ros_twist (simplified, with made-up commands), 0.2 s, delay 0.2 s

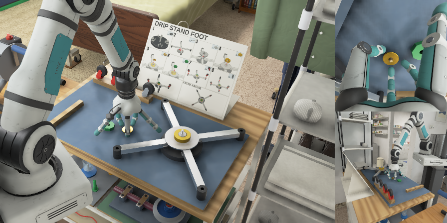R 460 218 31, 0 0 -100, 50 86 0, 52, tips 0 -34 147, 108 -35 133, 20 27 147, -20 28 146, -113 -37 129. Base. Camera -55 -645 908, 49 61 -62, 80 -60 5

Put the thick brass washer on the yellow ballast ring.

twist: {linear: {x: 0.000, y: 0.000, z: 0.000}, angular: {x: 0.00, y: 0.00, z: 0.00}}
gripper: {position: 0.021}
thumb: {thumb_x: 0.000, thumb_y: -0.014, thumb_z: -0.004}
index: {index_x: 0.000, index_y: 0.000, index_z: 0.000}
middle: {middle_x: 0.009, middle_y: 0.018, middle_z: -0.004}
ring: {ring_x: -0.014, ring_y: 0.017, ring_z: -0.004}
little: {little_x: 0.000, little_y: 0.000, little_z: 0.000}
cmd_vel: {linear: {x: 0.000, y: 0.000}, angular: {z: 0.00}}
